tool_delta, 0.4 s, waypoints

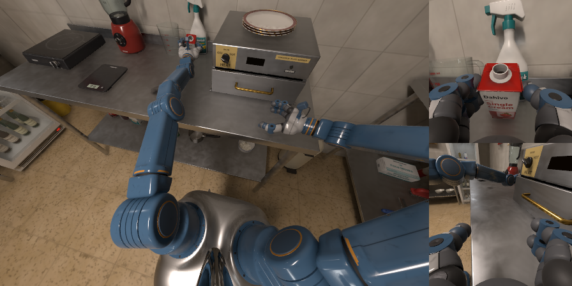R 212 406 369, -81 21 55, 56 0 83, 85, tips 0 -55 116, 15 53 117, -15 53 117. L -132 391 878, 4 -10 99, 100 2 -4, 48, tips 0 37 116, 16 -34 117, -15 -34 117. Camera 494, 0 85 52, 100 0 0

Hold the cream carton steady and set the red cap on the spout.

R500500500500500500501t500499500i500500500m500500500 L502500500500497500485t500491498i499508498m500507498
